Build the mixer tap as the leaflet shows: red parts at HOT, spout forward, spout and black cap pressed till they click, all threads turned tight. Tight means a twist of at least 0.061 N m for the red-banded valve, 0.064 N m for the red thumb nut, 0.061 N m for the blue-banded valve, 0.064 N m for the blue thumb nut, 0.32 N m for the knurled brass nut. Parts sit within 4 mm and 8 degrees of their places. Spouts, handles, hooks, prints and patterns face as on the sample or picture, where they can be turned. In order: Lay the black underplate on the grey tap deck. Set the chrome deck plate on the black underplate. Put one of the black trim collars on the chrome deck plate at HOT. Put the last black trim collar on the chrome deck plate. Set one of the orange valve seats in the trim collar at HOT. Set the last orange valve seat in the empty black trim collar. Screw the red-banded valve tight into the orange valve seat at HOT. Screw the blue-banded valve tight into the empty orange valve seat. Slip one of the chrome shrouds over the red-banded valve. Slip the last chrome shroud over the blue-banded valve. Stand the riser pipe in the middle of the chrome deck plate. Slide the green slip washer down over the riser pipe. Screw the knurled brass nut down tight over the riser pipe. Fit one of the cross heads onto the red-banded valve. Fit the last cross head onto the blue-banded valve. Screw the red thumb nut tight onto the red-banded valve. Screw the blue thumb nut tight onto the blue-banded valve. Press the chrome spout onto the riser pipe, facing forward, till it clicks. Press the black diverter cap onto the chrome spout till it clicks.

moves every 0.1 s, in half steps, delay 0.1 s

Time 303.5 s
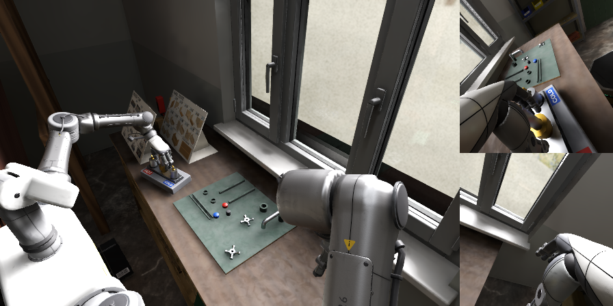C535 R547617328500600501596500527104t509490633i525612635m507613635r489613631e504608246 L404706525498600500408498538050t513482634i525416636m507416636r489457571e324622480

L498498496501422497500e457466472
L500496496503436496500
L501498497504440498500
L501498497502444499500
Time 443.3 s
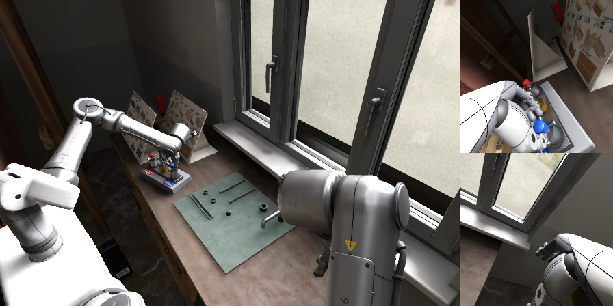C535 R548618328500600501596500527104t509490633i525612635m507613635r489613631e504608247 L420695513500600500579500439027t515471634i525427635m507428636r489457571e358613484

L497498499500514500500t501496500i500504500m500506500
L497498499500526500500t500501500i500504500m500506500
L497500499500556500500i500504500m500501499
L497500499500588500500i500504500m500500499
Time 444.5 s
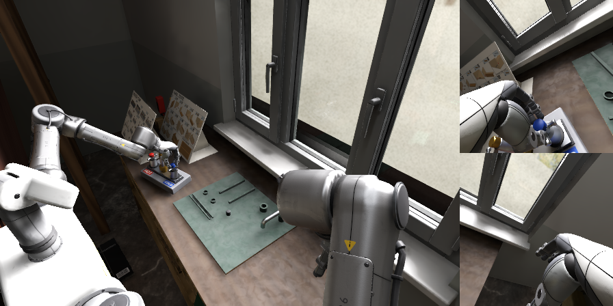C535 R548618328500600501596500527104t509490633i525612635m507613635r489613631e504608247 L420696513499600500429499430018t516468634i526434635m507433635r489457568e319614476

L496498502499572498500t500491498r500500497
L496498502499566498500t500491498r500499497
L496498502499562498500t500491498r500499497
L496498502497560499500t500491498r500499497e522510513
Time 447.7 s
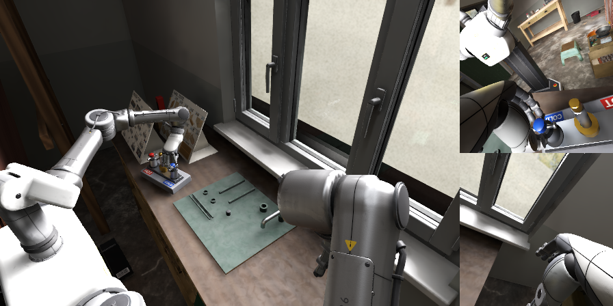C535 R548618328500600501596500527104t509490633i525612635m507613635r489613631e504608247 L420696513499600501504499600034t515474634i525423635m506424635r489456567e359625487

L496496497499396498500i500501500e419482494
L497498499499396498500
L499498498501396497500r500500501e407472479
L498498496501396497500
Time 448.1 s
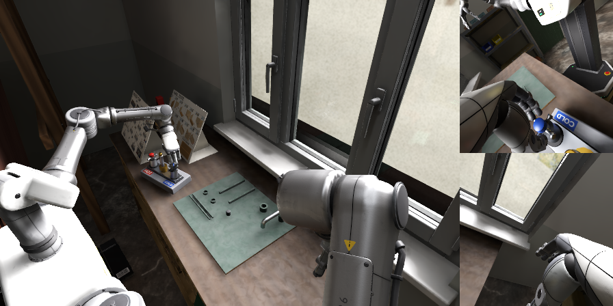C535 R548618328500600501596500527104t509490633i525612635m507613635r489613631e504608247 L420696513499600500440499580034t514475634i525424635m507424635r489456570e340620485

L496496497501396497500
L497496499501402497500e433464469
L499498498501416497500
L498498496501430497500e470466477
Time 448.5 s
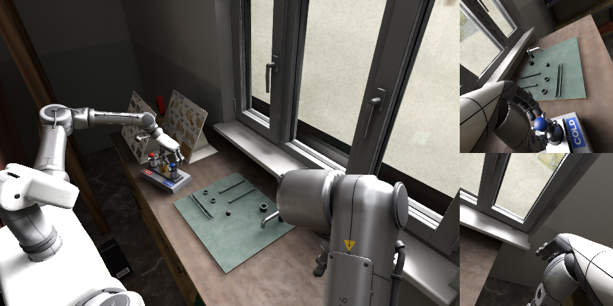C535 R547618328500600501596500527104t509490633i525612635m507613635r489613631e504608247 L420695514498600500401498511034t514475634i525424635m507424635r489456571e325613478

L498500496501434497500
L500498496501438497500
L501498493502442499500e479508495
L499498494502442499500
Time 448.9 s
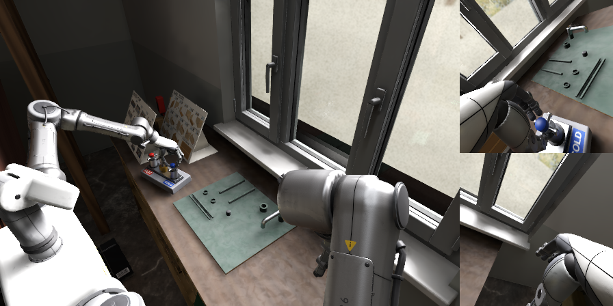C535 R548618328500600501596500527104t509490633i525612635m507613635r489613631e504608247 L420695513499600499405499470034t514475634i525424635m507424635r489456571e321610475

L499500498502430499500
L502498499502418499500
L501498497504408498500
L501498497502402499500
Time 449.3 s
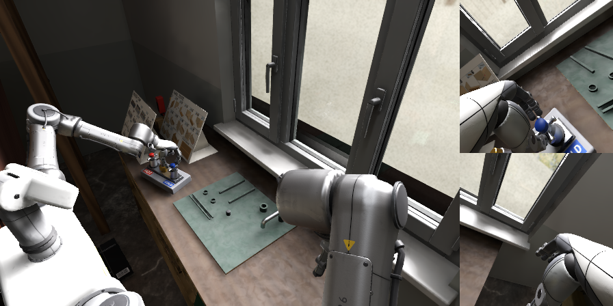C535 R547618328500600501596500527104t509490633i525612635m507613635r489613631e504608247 L420695513499600499435499424034t514475634i525424635m507424635r489456571e322614477

L501500497500398500500e579494528
L499500498500398500500
L499498498501396502500e605486522
L499498498500396504500
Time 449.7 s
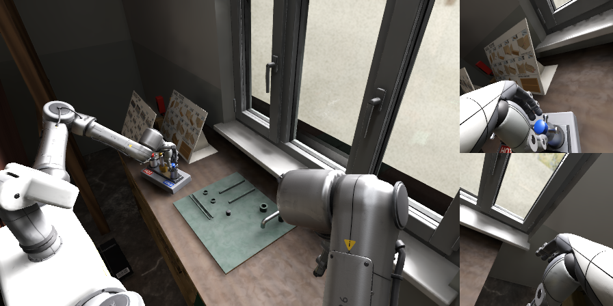C535 R548618328500600501596500527104t509490633i525612635m507613635r489613631e504608247 L420695513502600499507499400034t514475634i525424635m507424635r489456571e339612482

L499498498500396504500
L498498496499396503500e602498507
L500500496499420503500
L500498496499462503500
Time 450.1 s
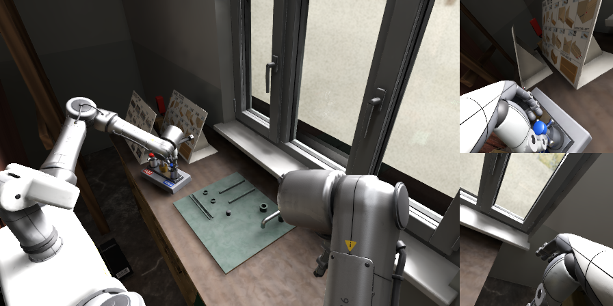C535 R548618328500600501596500527104t509490633i525612635m507613635r489613631e504608247 L420695514501600501574499432034t514475634i525424635m507424635r489456571e358612484

L496498497499490503500
L495498498
hold
hold
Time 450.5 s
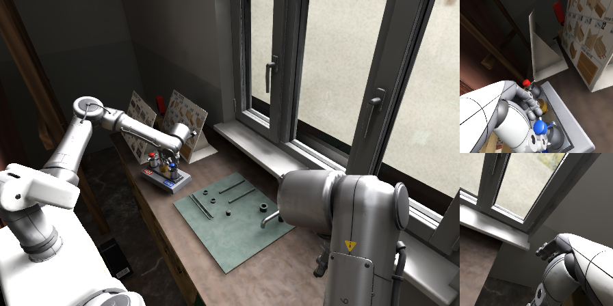C535 R548618328500600501596500527104t509490633i525612635m507613635r489613631e504608247 L420695513500600500580500440034t514475634i525424635m507424635r489456571e359612484

L499500498i500501500m500501500
L499500498500502500500t501496500i500504500m500505500
L498500496500504500500i500504500
L497500499500506500500i500504500m500505500
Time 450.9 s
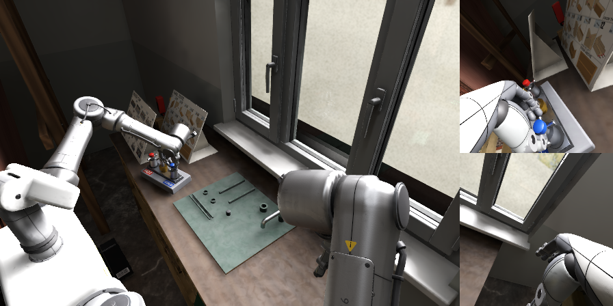C535 R548618328500600501596500527104t509490633i525612635m507613635r489613631e504608247 L420695513500600500579500439029t515473634i525427635m507427635r489456571e359612484

L497500499500506500500t500497500i500504500m500505500
L497500499499508498500t500498501i500504500m500505500
L497498499499516498500t500497501i500504500m500505500
L497498499500530500500t501497500i500504500m500499500
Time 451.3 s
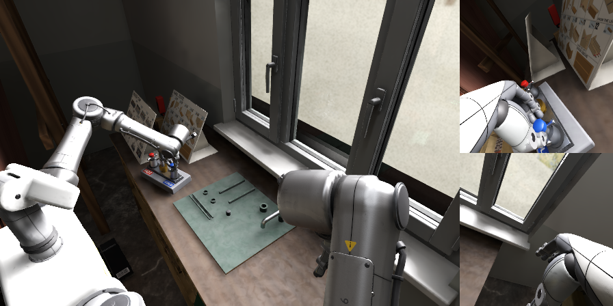C535 R548618328500600501596500527104t509490633i525612635m507613635r489613631e504608247 L420695513500600500574500432021t515469635i525432635m507432636r489456571e357612484

L497500499500560500500t500499500i500504500
L498500501500588500500t500498499i500501500m500502499e428500495
L497500499499600498500t501494499i500501499m500505499
L496500497499604498500t501491498i500502499m500506499r500500497
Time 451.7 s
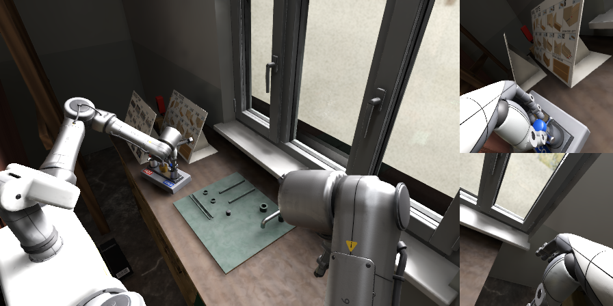C535 R548618328500600501596500527104t509490633i525612635m507613635r489613631e504608247 L420696513499600500524500403019t515469634i526434635m507432636r489456571e343612483

L495500498501604497500t501492498e403510479
L496500500501604497500t501493498r500500497
L496498500499602498500t501493498m499504498r500500497
L496498500499600498500t501493498r500500497
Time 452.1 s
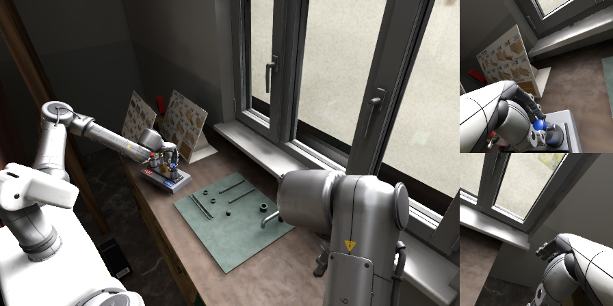C535 R548618328500600501596500527104t509490633i525612635m507613635r489613631e504608247 L420696512499600500457500410018t516468634i526434635m507433636r489456568e324614478

L496500502498590496500
L495498503498580496500t500493499r500499498e487484488
L495498503499572498500
L497498504499564498500
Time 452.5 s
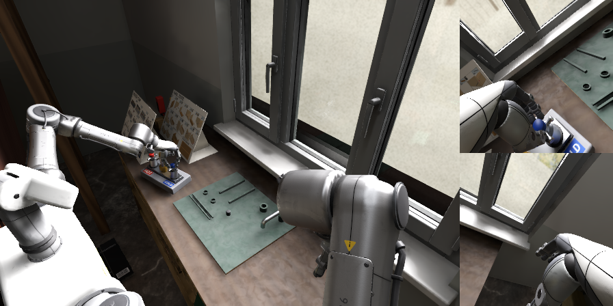C535 R548618328500600501596500527104t509490633i525612635m507613635r489613631e504608247 L420696512499600500411499454018t516468634i526434635m506432635r489456564e320611475

L497498504500560500500t500494498i499502499r500499498e520498508
L497498504500560500500e516522514
L497500504498570501500e520542521
L498498501497582499500
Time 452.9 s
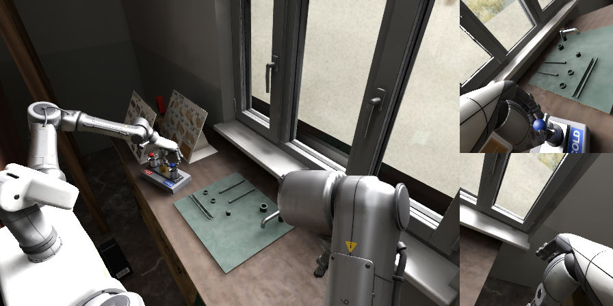C535 R548618328500600501596500527104t509490633i525612635m507613635r489613631e504608247 L420696513499600501400499500018t516467634i526433635m506433635r489455562e323615478

L500498500497590499500t500495499i499505499
L500498500497598499500
L499498498497604499500
L499498498498604501500e601530528
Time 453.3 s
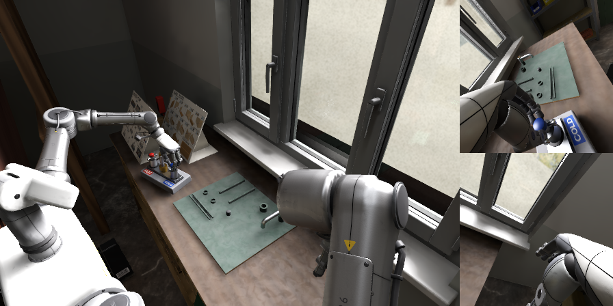C535 R548618328500600501596500527104t509490633i525612635m507613635r489613631e504608247 L420696513500600501423500564018t516467634i526432635m506433635r489455562e336623485

L499498498498602501500
L500498500499604503500
L499498498499604503500t500495499e602514507
L499498498501604502500t500495499
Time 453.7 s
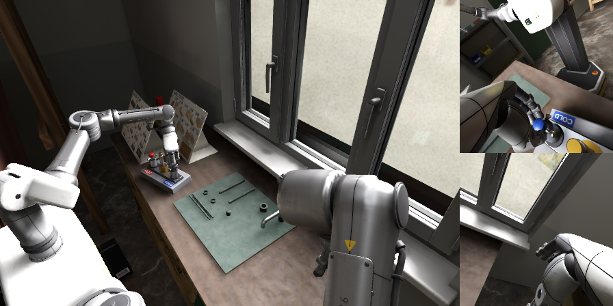C535 R548618328500600501596500527104t509490633i525612635m507613635r489613631e504608247 L420696513501600500501500600018t516467634i526433635m506433635r489455562e356627488

L499498498501604502500t500494499e575504498
L500498500501602502500t500494499e561500496
L500498500501584502500t500494499e547486495
L499498498502544504500t499495499
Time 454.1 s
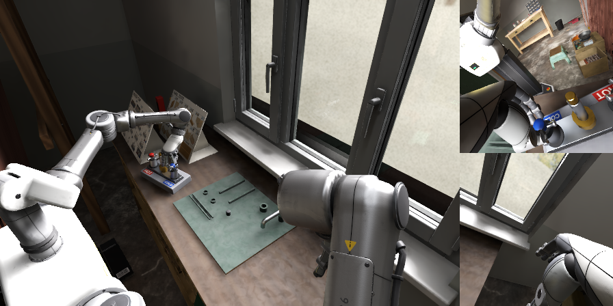C535 R548618328500600501596500527104t509490633i525612635m507613635r489613631e504608247 L420696513501600500562499578018t516467634i526433635m506433635r489455562e367626487

Lt499495499
Lt499494499
Lt499494499
L498496501500502500500t500497499i499502499m500502499
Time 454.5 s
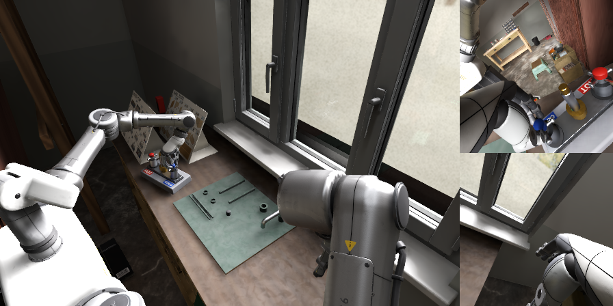C535 R548618328500600501596500527104t509490633i525612635m507613635r489613631e504608247 L420696513500600501571500571018t516467635i526433635m506433635r489455562e368626487

L498496501500504500500t500500499i500501500m500501500
L498496501500504500500t500501500i500499500m500499500
Lt500501500
L497498499500492500500t500501500m500499499
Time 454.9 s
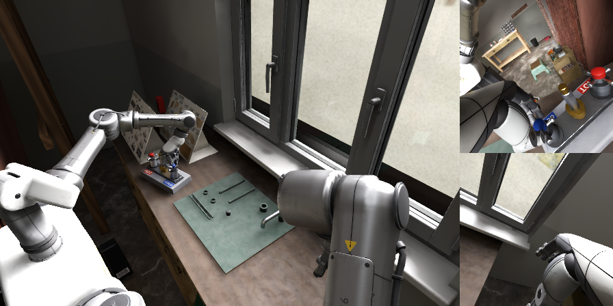C535 R548618328500600501596500527104t509490633i525612635m507613635r489613631e504608247 L420696513500600500572500569021t515468634i526431636m506431636r489455562e369626487

L497498499500474500500t500502500i500499500
L497498499499448498500t499505500i500495500m500496500
L497498499499422498500t499506500i500492499m500493500r500501504e480498501
L496500500500404500500t499504500i500494500r500501506
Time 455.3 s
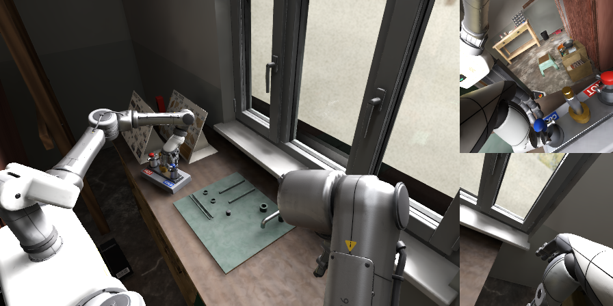C535 R548618328500600501596500527104t509490633i525612635m507613635r489613631e504608247 L420695513500600500550500587027t515472634i526428636m506429635r489455562e366625487

L496498500500400500500m500497500r500501506e447494502
L497498499499400498500r500501505
L496498497499398498500i500501500e420480493
L496498497499398498500
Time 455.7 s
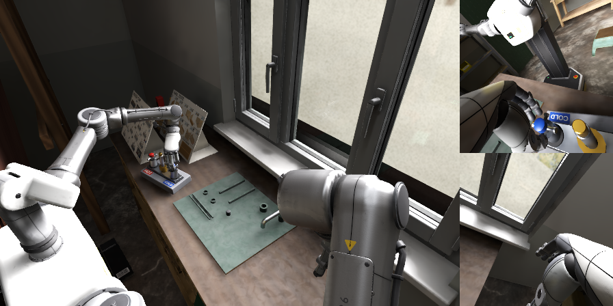C535 R548618328500600501596500527104t509490633i525612635m507613635r489613631e504608246 L420696513499600501468499595034t514475634i526424636m506424635r489457570e351622487

L497498499501398497500r500500501
L497500499501398497500e410472476
L496498497501398497500
L496498497501404497500
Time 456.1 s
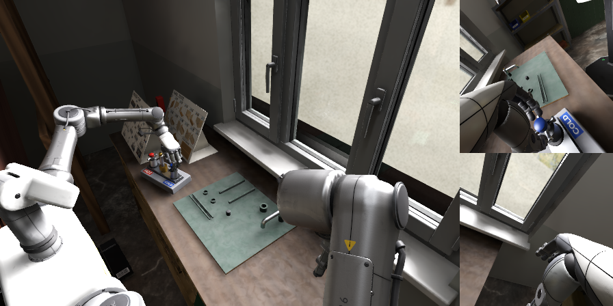C535 R547617328500600501596500527104t509490633i525612635m507613635r489613631e504608247 L420696513498600500411498546034t514475634i526424636m506424635r489457571e332616482

L498498496501416497500e451468473
L499500498501426497500
L499498498501432497500
L500498496501438497500
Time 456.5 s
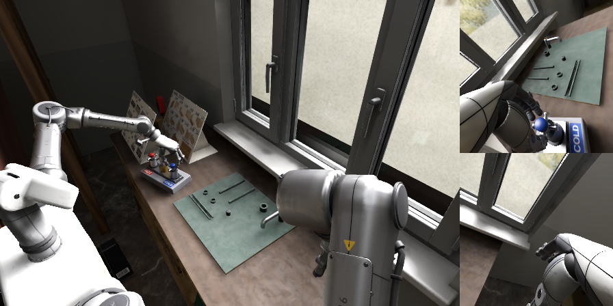C535 R548618328500600501596500527104t509490633i525612635m507613635r489613631e504608247 L420696514499600499400499495034t514475634i526424636m506424635r489457571e323610476

L499498494502442499500e479506493
L499500494502438499500e476532501
L500502496502428499500e481544507
L499500498503416496500
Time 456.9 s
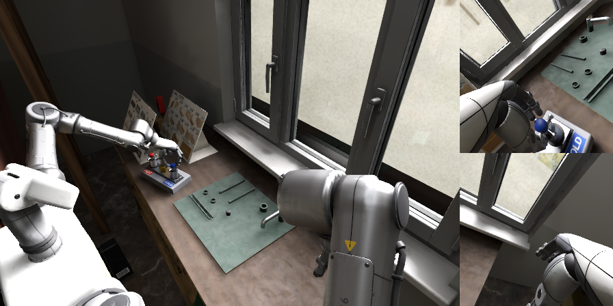C535 R548617328500600501596500527104t509490633i525612635m507613635r489613631e504608247 L420696513499600499418498443034t514475634i526424636m506424635r489457571e319615476

L500498500503408496500
L502496499502402499500e555502524
L501498497500400500500
L501498497501398502500e590494529
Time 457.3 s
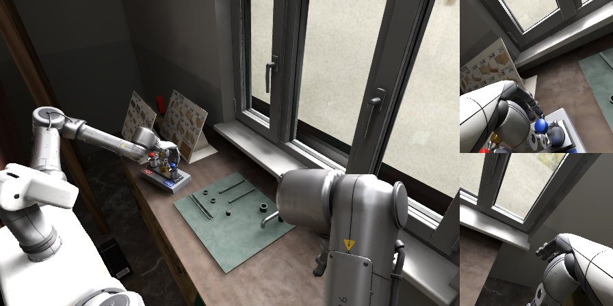C535 R548618328500600501596500527104t509490633i525612635m507613635r489613631e504608247 L420695513501600500467500406034t514475634i526424636m506424635r489457571e328617480

L499500498501398502500
L499498498499398503500e606494521
L499498498499398503500e607488514
L501498497500402504500e602488507
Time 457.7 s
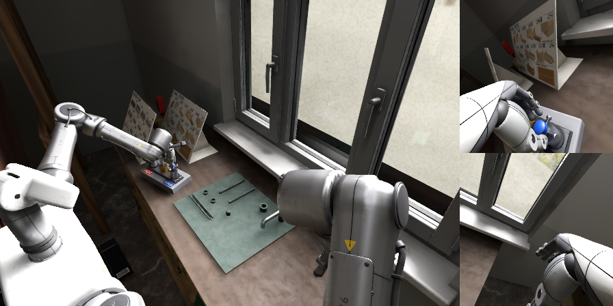C535 R548618328500600500596500527104t509490633i525612635m507613635r489613631e504608247 L420696513502600500550499413034t514475634i526424636m506424635r489457571e347615485

L500498496500434504500
L498498496499474503500
L495498498498494501500
hold
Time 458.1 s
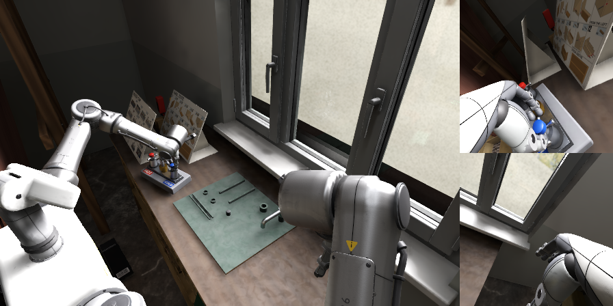C535 R548618328500600501596500527104t509490633i525612635m507613635r489613631e504608247 L420696513500600501573500432034t514475634i526424636m506424635r489457571e355614485

L499498498t500499500i500502500m501501500
L499500498t501495500i500505500m501504500
L498500496500502500500i500506500m500505500
L496500497500504500500t501495500i500506500m500505500
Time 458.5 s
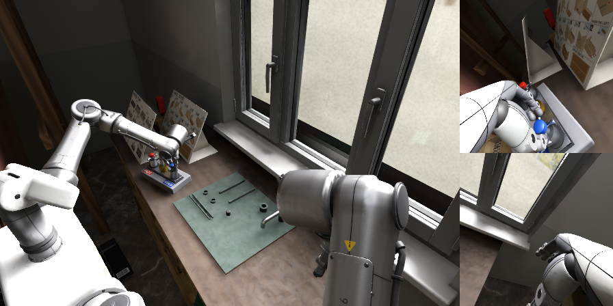C535 R548618328500600501596500527104t509490633i525612635m507613635r489613631e504608247 L420696513500600500573500432028t515472634i526428636m507426635r489457571e356614485

L497500499500506500500t501496500i500506500m500505500
L497500499500506500500t501496500i500506500m500505500
L497498499500508500500t500501500i500506500m500505500
L497498499500514500500t500499500i499502500m500501500
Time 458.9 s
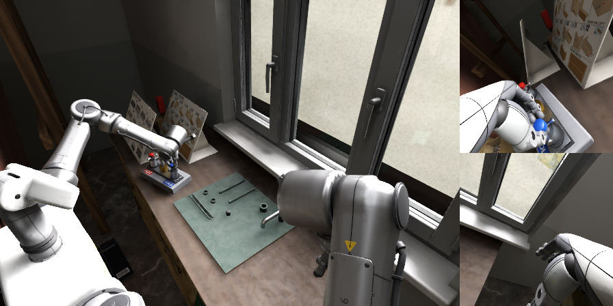C535 R548618328500600501596500527104t509490633i525612635m507613635r489613631e504608247 L420696513500600500570500428019t515469635i527434636m507432636r489457571e355614485

L497500499500526500500t501494499i499504499m500502499r500500499
L497500499500556500500t501491498i499504498r500500497e458498496
L497500499499586498500t501491498i499506498m500504499
L497500499499602498500r500500497
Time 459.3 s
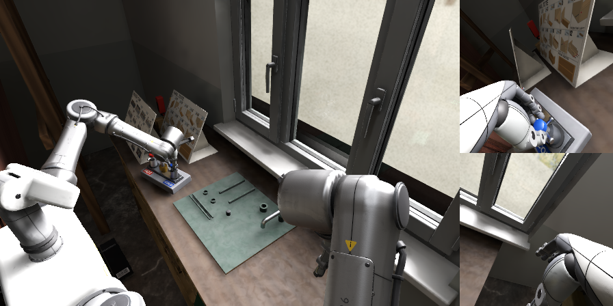C535 R548618328499600501596500527104t509490633i525612635m507613635r489613631e504608247 L420696513500600500544500410018t515468634i526434636m507433635r489456569e345614484

L496500500499608498500t501492498r500500497e401506480
L497500499499608498500t501492498r500500497
L497500499501608497500
L495500498501608497500t501492498r500499497
